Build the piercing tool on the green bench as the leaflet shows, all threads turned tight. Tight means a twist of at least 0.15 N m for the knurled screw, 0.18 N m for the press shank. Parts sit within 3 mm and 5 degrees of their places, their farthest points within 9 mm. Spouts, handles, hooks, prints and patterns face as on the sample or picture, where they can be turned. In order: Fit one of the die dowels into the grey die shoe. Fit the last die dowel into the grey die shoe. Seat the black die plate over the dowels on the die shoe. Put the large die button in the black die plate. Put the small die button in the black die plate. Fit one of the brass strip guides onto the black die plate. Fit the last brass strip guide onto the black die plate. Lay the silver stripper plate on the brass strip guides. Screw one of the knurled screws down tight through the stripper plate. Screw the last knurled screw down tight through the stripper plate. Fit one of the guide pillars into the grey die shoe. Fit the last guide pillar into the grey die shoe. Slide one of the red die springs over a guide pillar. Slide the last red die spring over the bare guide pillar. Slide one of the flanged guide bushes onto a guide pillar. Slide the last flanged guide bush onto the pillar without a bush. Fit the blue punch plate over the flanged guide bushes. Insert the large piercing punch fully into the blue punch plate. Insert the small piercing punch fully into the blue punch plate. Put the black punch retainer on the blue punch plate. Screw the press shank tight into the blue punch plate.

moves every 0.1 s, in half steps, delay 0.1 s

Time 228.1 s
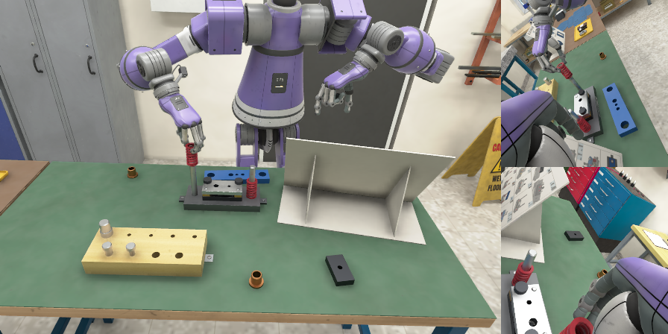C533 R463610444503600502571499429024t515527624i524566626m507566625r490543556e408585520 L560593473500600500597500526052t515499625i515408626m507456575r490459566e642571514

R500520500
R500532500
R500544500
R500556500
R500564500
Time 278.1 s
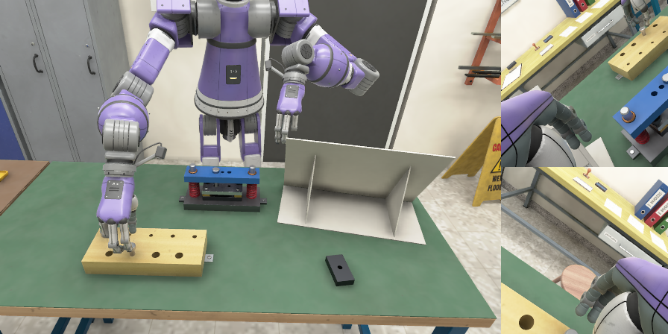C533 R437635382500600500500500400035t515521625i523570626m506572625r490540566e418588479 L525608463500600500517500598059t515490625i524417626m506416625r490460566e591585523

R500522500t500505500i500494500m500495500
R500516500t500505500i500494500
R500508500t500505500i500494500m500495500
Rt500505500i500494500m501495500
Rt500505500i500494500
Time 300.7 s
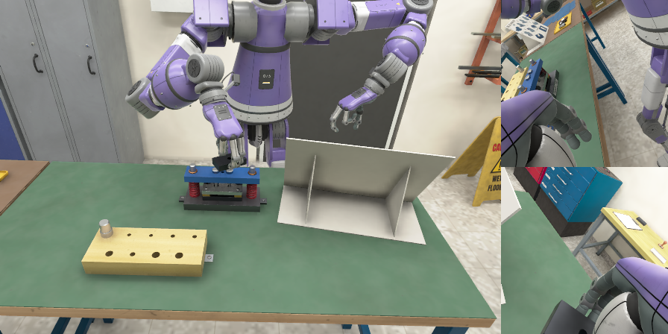C533 R488607434500600499549499413036t515519624i523570626m506570625r490543556e423595493 L579620510500600499597500525059t515490625i524417626m506416625r490460566e637539569

R501502492502500500500 B484498500
hold
hold
hold
hold
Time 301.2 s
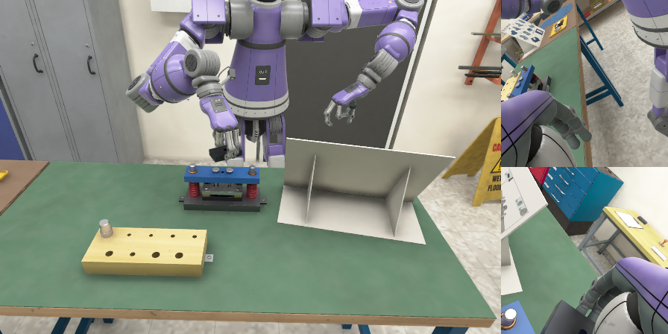C533 R487608436500600500549500413036t515519624i523570626m506570625r490543556e421594496 L579620512500600500597500525059t515490625i524417626m506416625r490460566e635540573

hold
hold
hold
Rt501523495i499490497m500488495
hold
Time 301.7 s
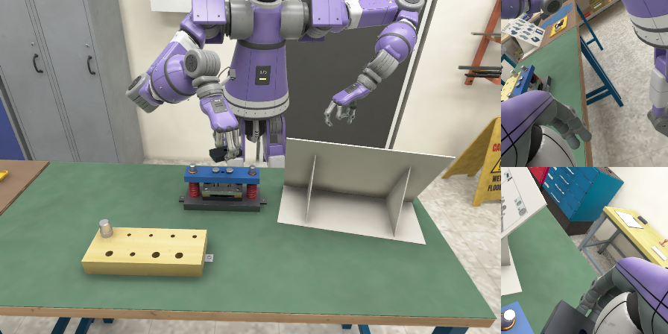C533 R487608436500600500549500413036t515519624i523570626m506570625r490543556e421594496 L578620513500600500597500525059t515490625i524417626m506416625r490460566e635540573

hold
R496508513500516500500
R489518524500530500500
R488524528500536500500
R489524526500538500500
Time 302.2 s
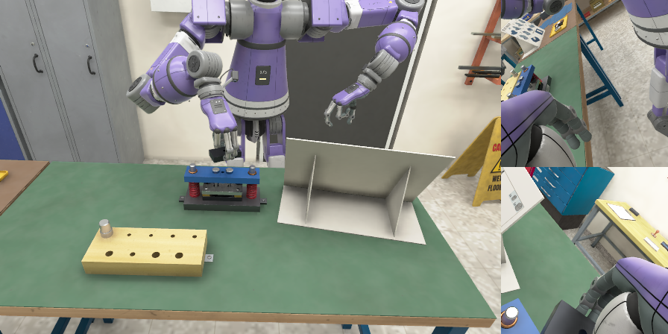C533 R486611440500600500536500407036t515518624i523570625m506569625r490543556e421597500 L578620513500600500597500525059t515490625i524417626m506416625r490460566e635540573

R491530523500538500500
R493532519500536500500
R496534513500532500500
R497532508500526502500
R499522504500516502500
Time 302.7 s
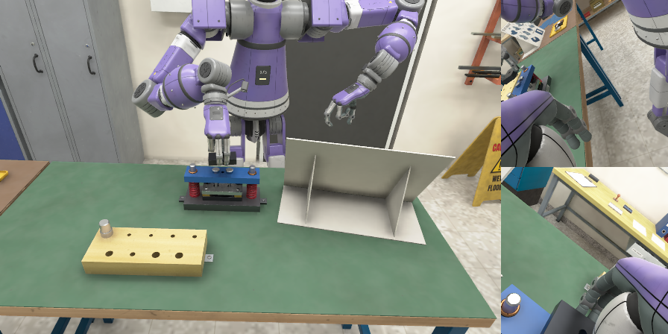C533 R484620445500600500503500400036t515518624i523569625m506569625r490543556e424603505 L578620513500600500597500525059t515490625i524417626m506416625r490460566e635540573

hold
hold
hold
R502504498500498502500
R503512495503498504500
R503512495
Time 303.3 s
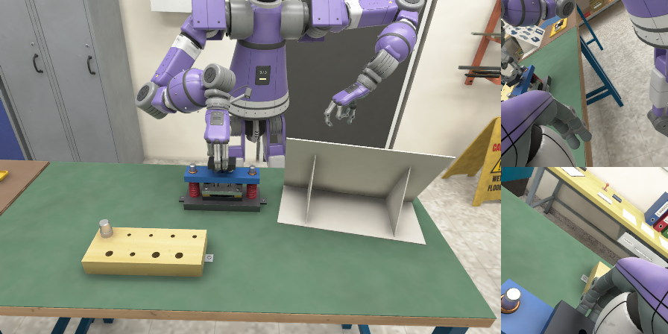C533 R484623444498600501501501400036t515518624i523569625m506569625r490543556e425604505 L578620513500600500597500525059t515490625i524417626m506416625r490460566e635540573

R502510498
R500510500
R500512500
R500510500
R500508502
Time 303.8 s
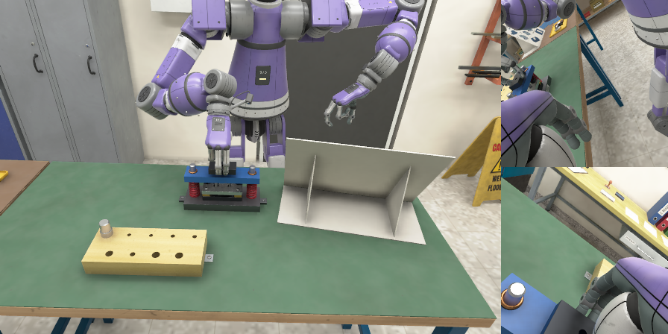C533 R484626444498600501501501400036t515518624i523569625m506569625r490543556e425605506 L578620513500600500597500525059t515490625i524417626m506416625r490460566e635540573

R500504502
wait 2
Rt500512498i500495499m500494498
R500496500t501500500i500500501m500499500
R500480500t500499500i500501500m500501500
R498464498t500498500i500501500m500501500
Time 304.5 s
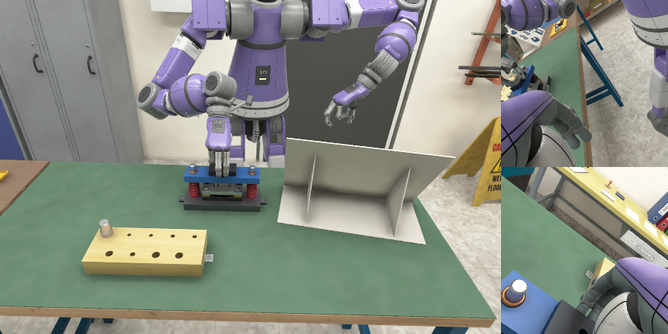C533 R484625444498600501501501400039t515517625i524571626m506571625r490543556e425605505 L578620513500600500597500525059t515490625i524417626m506416625r490460566e635540573

R486454490t500498500i500502500m500502500
R471462480t500496500i500506500m500507500r500499502
R448472463t500495500i500509500m500510500r500498506
R429484451t500497500r500497507
R418490443498500498500i500505500r500498506
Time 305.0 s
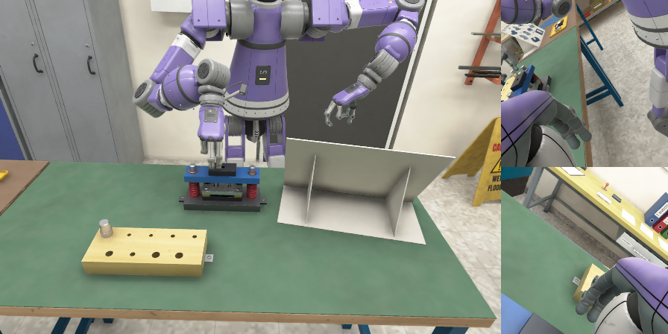C533 R476617438498600501501501400050t515513625i524578626m506578625r490541559e420599503 L579620513500600500597500525059t515490625i524417626m506416625r490460566e635540573

R411496437r500500505
R409500436r500500503
R410504435
R410506435r500500501
R411508439
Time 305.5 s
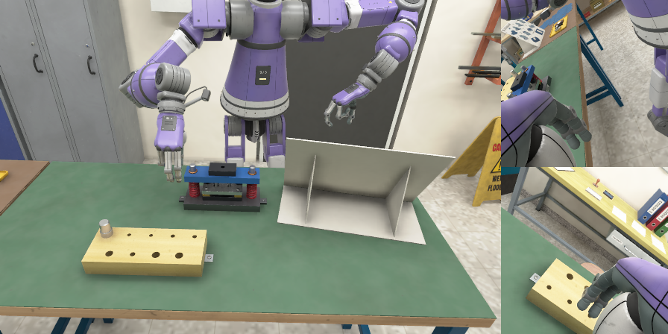C533 R453616422499600501501501400054t515512625i524581626m506581625r490540565e412592504 L578620513500600500597500525059t515490625i524417626m506416625r490460566e635540573

R411512439498502498500
R411516437
R413520437
R415524439
R427530449
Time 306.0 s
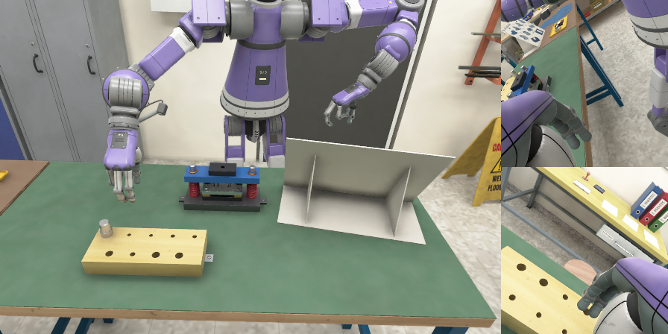C533 R427621404500600500501500400054t515512625i524581626m506581625r490540566e412588499 L578620513500600500597500525059t515490625i524417626m506416625r490460566e635540573

R442532459
R464536473
R482536486
R493524495
hold
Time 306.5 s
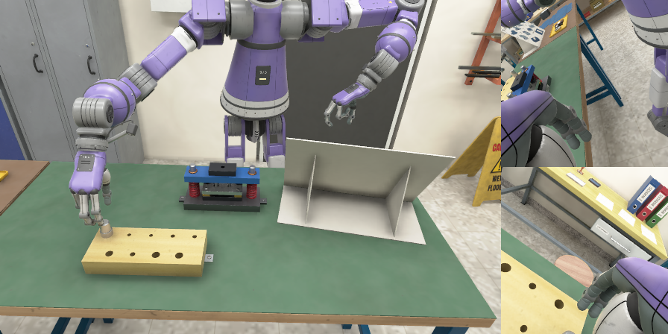C533 R417629397500600500501500400054t515512625i524581626m506581625r490540566e416587495 L578620513500600500597500525059t515490625i524417626m506416625r490460566e635540573

hold
hold
R502506500t500503500i500497500m500497500
R502512500t500505500i500495500m500495500
R500516500
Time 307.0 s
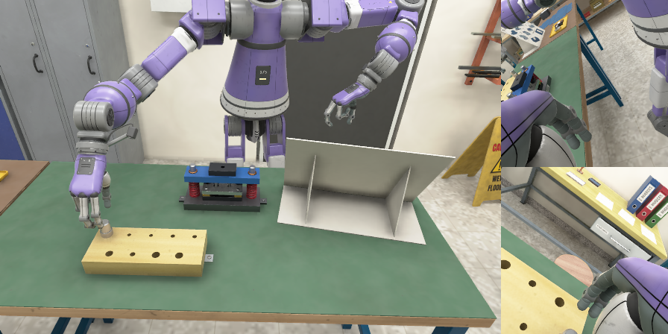C533 R418631397500600500500500400049t515514625i524579626m506579625r490540566e416588495 L578620513500600500597500525059t515490625i524417626m506416625r490460566e635540573

R500516498t500505500i500494500m500495500
R500522498t500504500i500494500m500495500
R500524500t500504500i500494500m500495500
R500520500t500504500i500494500m500495500
R500514500t500504500i500494500m500495500
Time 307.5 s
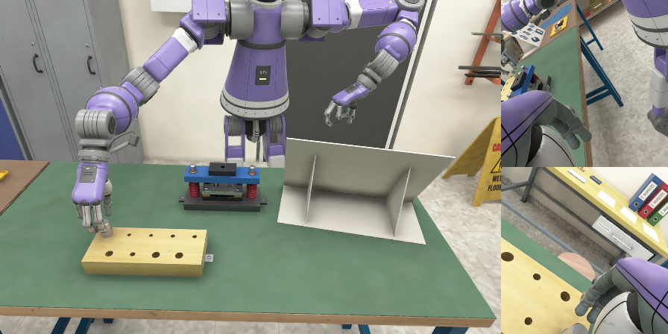C533 R418635397500600500501500400036t515520625i524571626m506572625r490540566e417589495 L578620513500600500597500525059t515490625i524417626m506416625r490460566e635540573

Rt500505500i500494500m500495500
Rt500505500i500494500m500495500
Rt500505500i500494500m500495500
Rt500505500i500494500m500495500
Rt500505500i500498500m500495500
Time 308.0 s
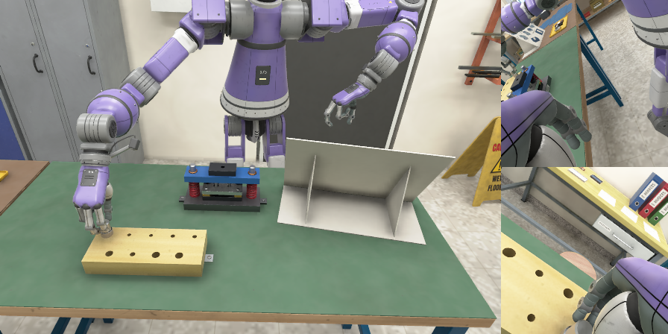C533 R418637397500600500500500400020t516527625i524562626m506564625r490540566e418590495 L578620513500600500597500525059t515490625i524417626m506416625r490460566e635540573

Rt499505500m500495500
Rt500502499i499496499m500499500
Rt500506498i499493498m500498498r500500499
Rt500508497i499492498m500497498r500500497
Ri499494498
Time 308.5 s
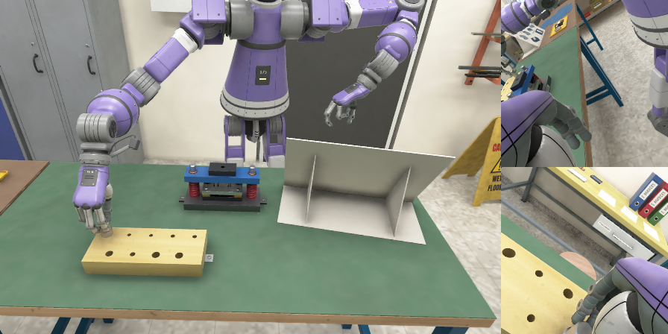C533 R418637397500600500500500400017t515529624i524560626m506562625r490540565e418590495 L578620513500600500597500525059t515490625i524417626m506416625r490460566e635540573

Rt501509498i499494498m500496499r500500497
Rr500500497
hold
R500496500t501509498i499493498r500500497
R500480500t501510498r500500497
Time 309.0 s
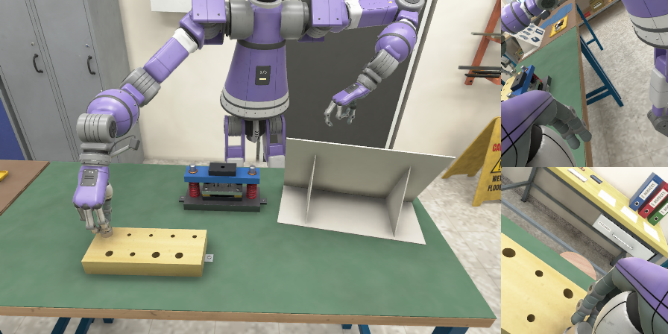C533 R418637397500600500500500400016t515529624i524560626m506562625r490540560e418590495 L578620513500600500597500525059t515490625i524417626m506416625r490460566e635540573

R502462500m500495498
R505446503500492500500t502511497r500501497
R511440509500482500500t502512497i498493498
R525444519500472500500
R540450529502464500500m499495498r500501499
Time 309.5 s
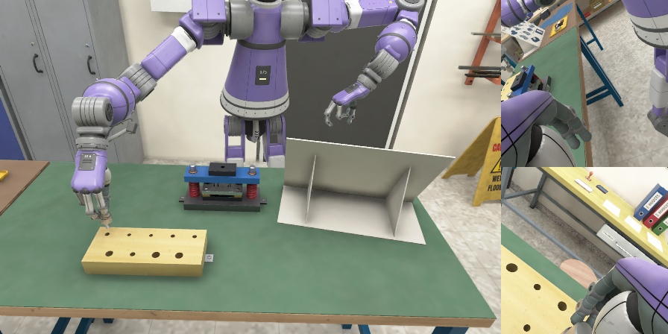C533 R422623400499600500516500401016t515529625i524560626m507562625r490541556e414586496 L578620513500600500597500525059t515490625i524417626m506416625r490460566e635540573

R550458538502462500500r500502499
R556464539500462498500e478490517
R558468543500460498500
R556472543502462500500
R560476542502462500500
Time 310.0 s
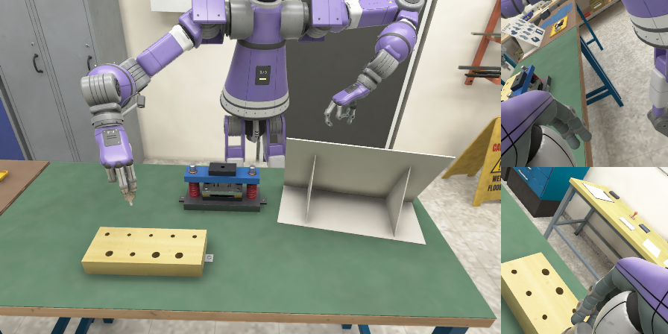C533 R436614411499600500549500413016t515529625i524560626m506561625r490543555e409584500 L578620513500600500597500525059t515490625i524417626m506416625r490460566e635540573

R560478542502460500500
R561480544502460498500
R561480544500462498500
R561482544500462498500
R562484544502460500500
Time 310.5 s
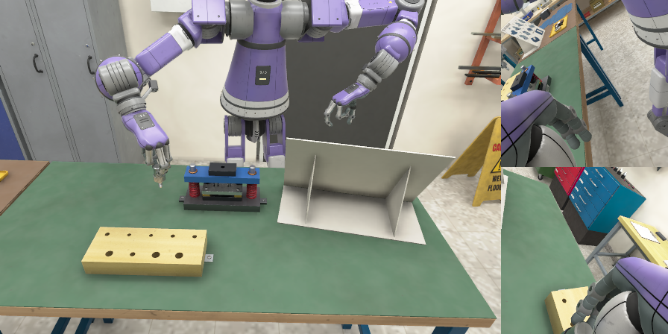C533 R451609421500600499574500433016t515529625i524560626m506561625r490543555e408584501 L578620513500600500597500525059t515490625i524417626m506416625r490460566e635540573

R562486542502462500500
R560486542500462500500
R563488546500460498500
R563490546502460498500
R562492544502462500500
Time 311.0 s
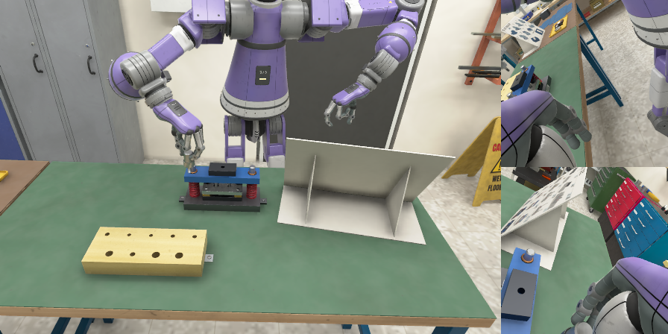C533 R467606433500600500593500464016t515529625i524560626m506561625r490543555e412586499 L578620513500600500597500525059t515490625i524417626m506416625r490460566e635540573

R561494544500462500500
R561500544500462500500
R556506539502466500500
R543514531502472500500
R527522521500480500500
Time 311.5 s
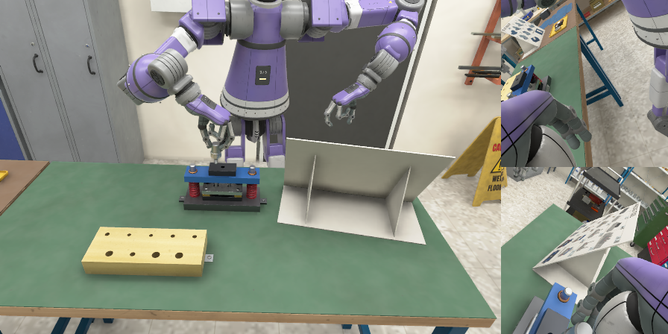C533 R482608444500600500600500496016t515529625i524560626m506561625r490543555e418589495 L579620513500600500597500525059t515490625i524417626m506416625r490460566e635540573

R511516509500490500500
R505506503
hold
hold
R500502500500500498500
R500506502499500496500
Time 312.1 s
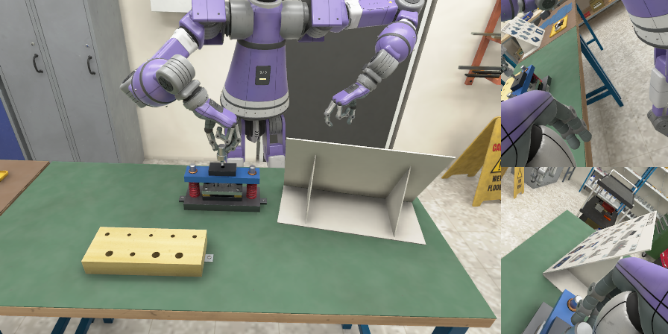C533 R484610445500600500600500500016t515529625i524560626m506561625r490543555e418590495 L579620513500600500597500525059t515490625i524417626m506416625r490460566e635540573

R500508502
R500506502
R500508500
R500510500
R500508500
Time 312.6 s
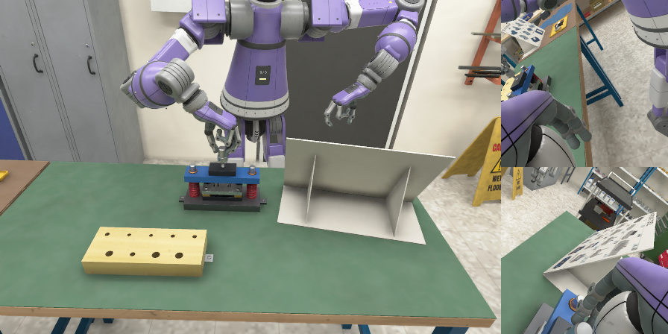C533 R484612445501600500600499500016t515529625i524560626m506561625r490543555e418591496 L578620513500600500597500525059t515490625i524417626m506416625r490460566e635540573

hold
hold
hold
R500506500
R500512500
R500514500
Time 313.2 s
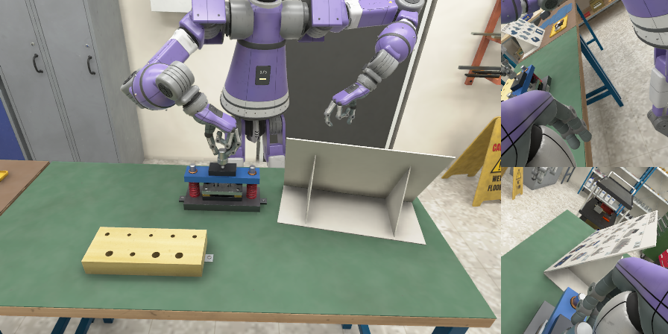C533 R484614445501600500600499500016t515529625i524560626m506561625r490543555e418592497 L578620513500600500597500525059t515490625i524417626m506416625r490460566e635540573

R500512500
hold
hold
R508504501500500502500t502509497i499494498m500496498
R515504504t501503499i500498499m500499499
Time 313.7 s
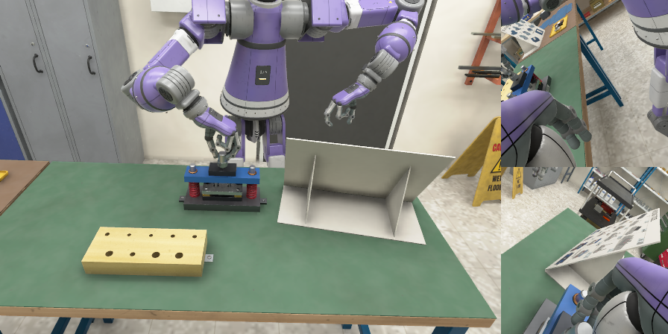C533 R484616445501600500600499500016t515529625i524559626m506561625r490543555e418592497 L578620513500600500597500525059t515490625i524417626m506416625r490460566e635540573

R522502525t500501500i500501500m500501500
R522502545t500501500i500504501m500503501
R488504542t502503500i500505501m500504501
R450500517t501499499i500506500m500505500r500499502
R459500479t500496500i500509500m500507501r500499505
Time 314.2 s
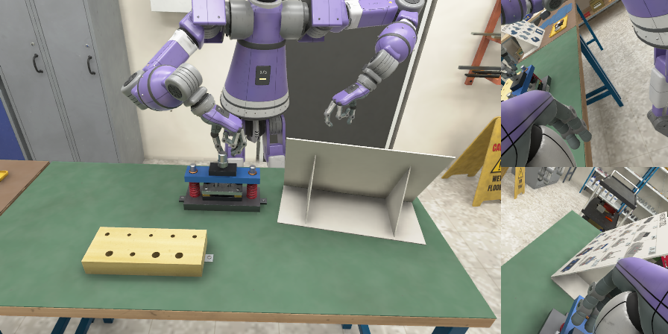C533 R484616452500600499600500500020t515527625i524561626m506563625r490543556e414592502 L579620513500600500597500525059t515490625i524417626m506416625r490460566e635540573

R495500446t500498500r500499505
R502500427500500502500r500499505
R496502426500500502500i500501500m500503501r500499505
R518502455r500499505
R550500495i499495499m500498499r500499504
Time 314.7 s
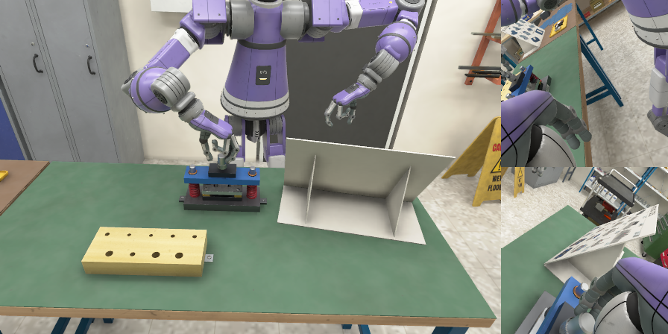C533 R482616439500600501600500501032t515525625i525573627m506570626r490541563e421591493 L579620513500600500597500525059t515490625i524417626m506416625r490460566e635540573

R537500531
R503500550
R498500559
R506502560
R482502543t507503500
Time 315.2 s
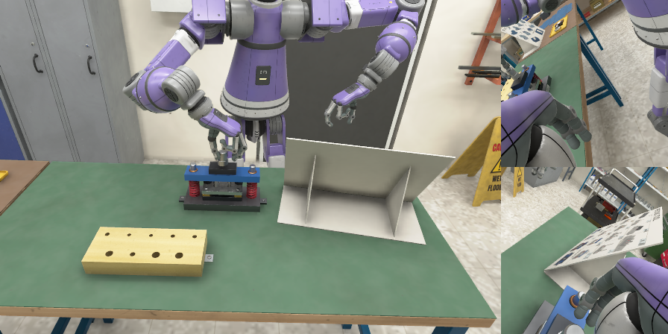C533 R487616448500600499600500500034t509519625i524569626m506569625r490540566e418593498 L578620513500600500597500525059t515490625i524417626m506416625r490460566e635540573

R452500521t507507499
R463500481t502503499
R493502446t499501500
R502500427
R496502426
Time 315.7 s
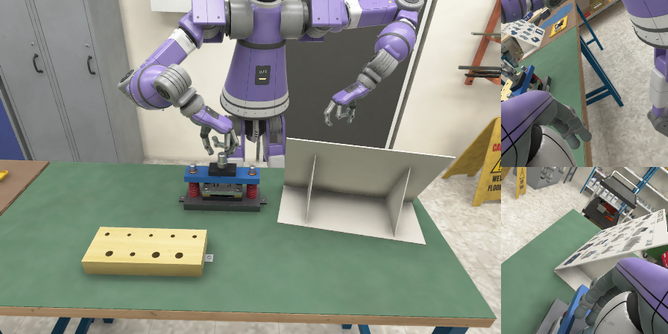C533 R482616445501600500600499501030t516525624i524568626m507571626r490540566e418591496 L578620513500600500597500525059t515490625i524417626m506416625r490460566e635540573

R521502459
R548500496
R535500532
R503500550
R498500559t501500500
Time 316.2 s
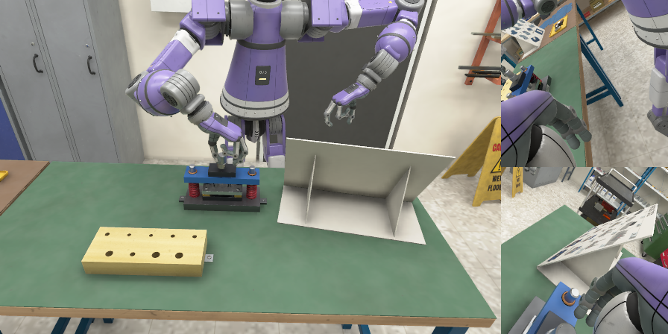C533 R487616442500600500600500500029t512525624i524569626m506569625r490540566e421592495 L579620513500600500597500525059t515490625i524417626m506416625r490460566e635540573

R506502560t505500500
R482502543t508503500
R452500521t508508499
R463500481t502503500
R493502446t499501500
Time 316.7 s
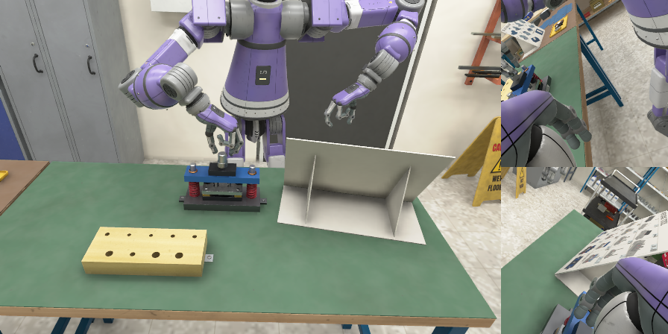C533 R481616452500600500600500500029t517525624i524568626m506569625r490540566e414591501 L579620513500600500597500525059t515490625i524417626m506416625r490460566e635540573

R502500427
R496502426
R521502459t499499500
R548500496
R534500530
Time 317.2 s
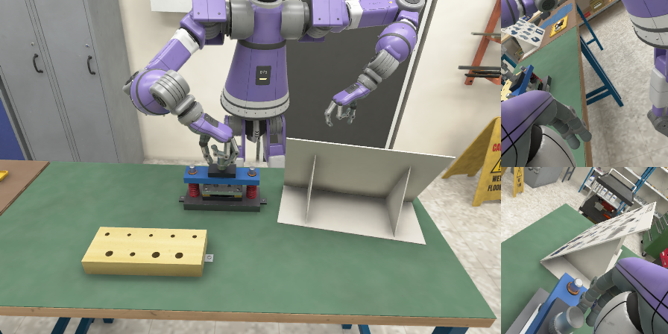C533 R485617438500600501600500501029t515525624i524569626m506569625r490540566e423591492 L578620513500600500597500525059t515490625i524417626m506416625r490460566e635540573

R503500548
R498500561
R506500562t505501500
R482502545t507504500
R452500521t508508500
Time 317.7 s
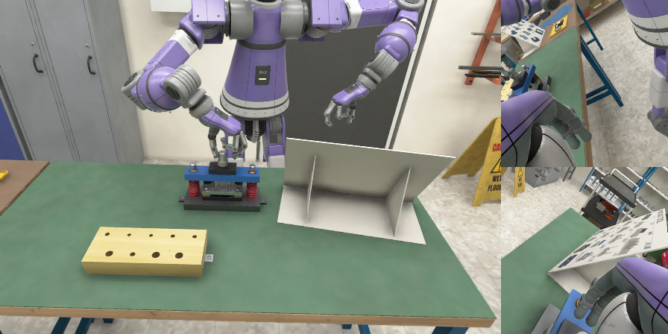C533 R487616451500600500600500501033t513520625i524569626m506569625r490540566e416592500 L578620513500600500597500525059t515490625i524417626m506416625r490460566e635540573

R463500479t502503500
R495502446t499500500
R500502429
R494502428
R521500459
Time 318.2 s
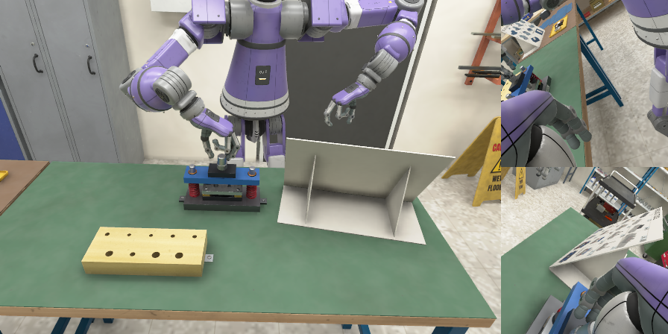C533 R481616440501600501600499501031t515525624i525573626m506570625r490540566e419590495 L579620513500600500597500525059t515490625i524417626m506416625r490460566e635540573

R550500495
R536500529
R501500548
R498500559
R506502560
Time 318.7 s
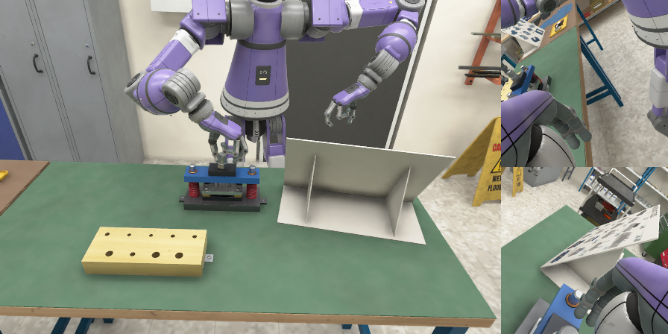C533 R486616445500600500600500500030t511523624i524569626m506569625r490540566e419592497 L579620513500600500597500525059t515490625i524417626m506416625r490460566e635540573

R482502545t507504500
R452500521t508508499
R463500479t502503500
R493502446t499500500
R502500429
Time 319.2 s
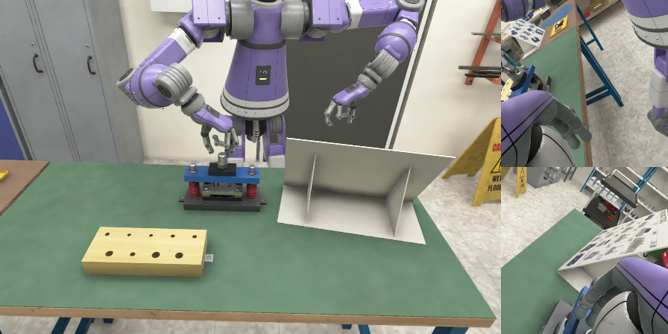C533 R481616447501600500600499501029t516525624i524568626m507570625r490540566e416591499 L578620513500600500597500525059t515490625i524417626m506416625r490460566e635540573

R495502430
R521502459
R550500495
R536500529
R503500548
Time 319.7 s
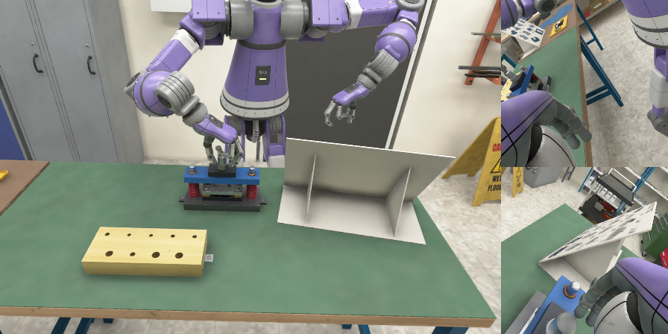C533 R487617439500600500600500501029t515524624i524569626m506569625r490540566e422592493 L578620513500600500597500525059t515490625i524417626m506416625r490460566e635540573

R498500559
R506502560
R480502545t506503500
R453500523t508508500
R464500489t502503500
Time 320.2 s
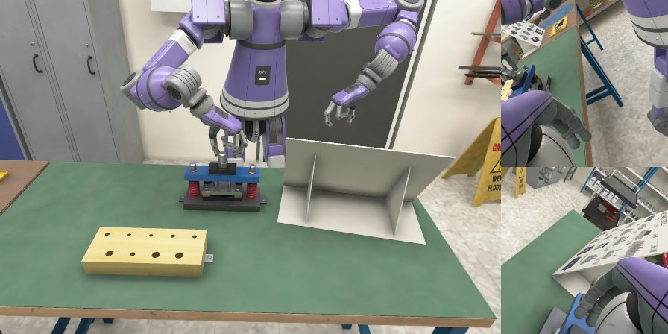C533 R484617452500600500600500500030t515523625i524569626m506569625r490540566e413591502 L579620513500600500597500525059t515490625i524417626m506416625r490460566e635540573

R497502464t500501500
R519500461
R518500471t499499500
R510500486
hold
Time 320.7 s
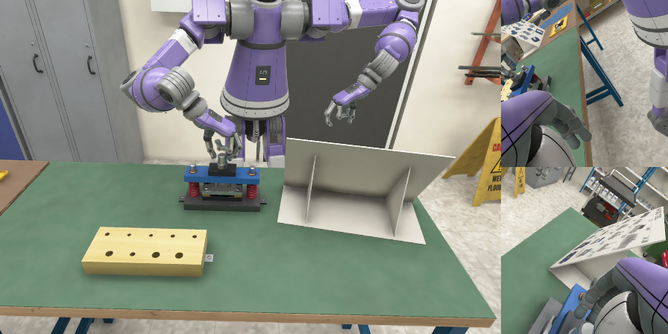C533 R484617445500600500600500500029t516525625i524568626m506569625r490540566e418592497 L579620513500600500597500525059t515490625i524417626m506416625r490460566e635540573

R500500500
hold
hold
hold
R484502470
R475502447
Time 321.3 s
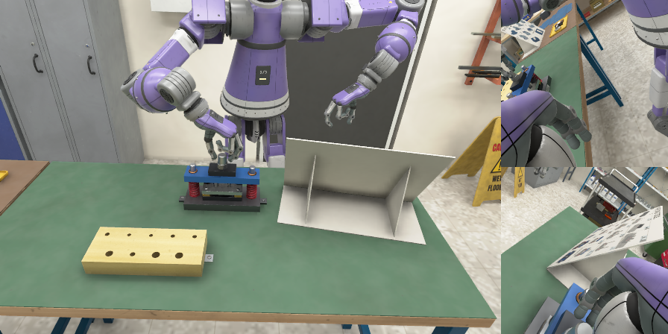C533 R483617443500600500600500500029t515524625i524569626m506569625r490540566e418591496 L578620513500600500597500525059t515490625i524417626m506416625r490460566e635540573

R511502462
R548502498
R539500531
R503498550
R496500559
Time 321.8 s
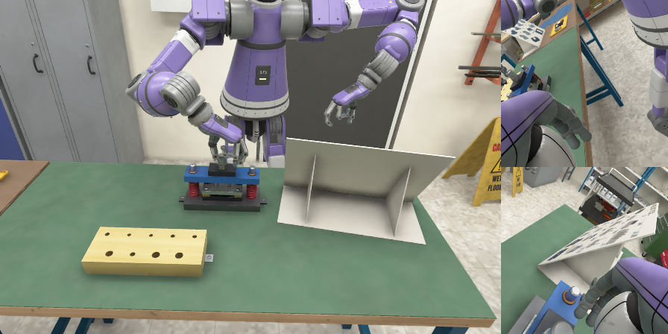C533 R487617442500600500600500500029t512524624i524569626m506569625r490540566e421592495 L579620513500600500597500525059t515490625i524417626m506416625r490460566e635540573

R504502562t504500500
R482502545t507503500
R453500523t508508499
R462500489t502503500
R497500464t499501500
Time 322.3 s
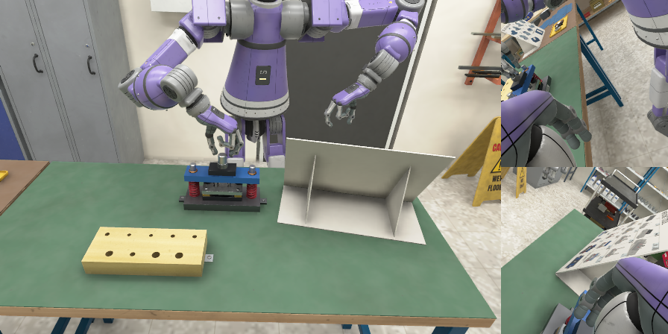C533 R481617452500600500600500500029t517525624i524568626m506569625r490540566e413591502 L579620513500600500597500525059t515490625i524417626m506416625r490460566e635540573

R519500461
R518500471
R510500486
Rt500499500
hold
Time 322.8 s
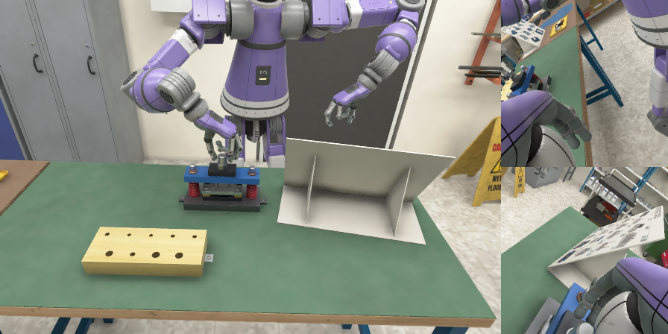C533 R484617445500600500600500500028t515525624i524568626m506569625r490540566e418592497 L579620513500600500597500525059t515490625i524417626m506416625r490460566e635540573

hold
R500498498t500503500i500497500m500497500
Rt500505500i500494500m500495500
R500498498t500505500m500495500
R500498498500504500500t500505500i500494500m500495500
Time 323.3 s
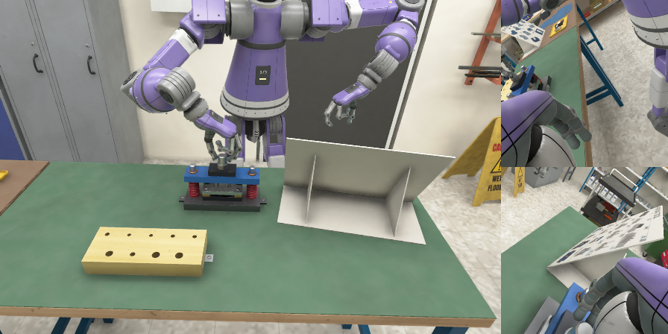C533 R484617445500600500600500500021t515528624i524564626m506565625r490540566e418591497 L578620513500600500597500525059t515490625i524417626m506416625r490460566e635540573

R500500500500520500500t500502500i500494500m500495500
R500500500500538500500t500499500i500494500m500497500
R500500502500546500500t500507498i499497499m500497499
R500500502500548500500t503522493i498492497m500491496r500500497
R500500500500548500500t504534486i497486494m499485492e489512524
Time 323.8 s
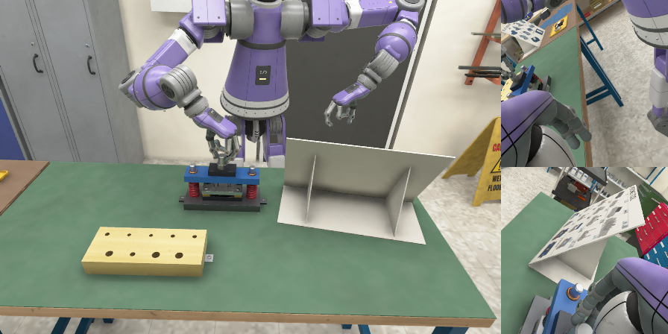C533 R484617445500600500595500469016t514530624i524559626m506563626r490540566e414592502 L579620513500600500597500525059t515490625i524417626m506416625r490460566e635540573

R500500500500548500500t506536484i497484493m499482491r500500497
R502500500500550500500t506536484i497483493m499481491r500500497
R502500500498550500500t507535484r500500497
R502498500498548500500m498480490r500500497
R500500500500548500500i497486494r500500497
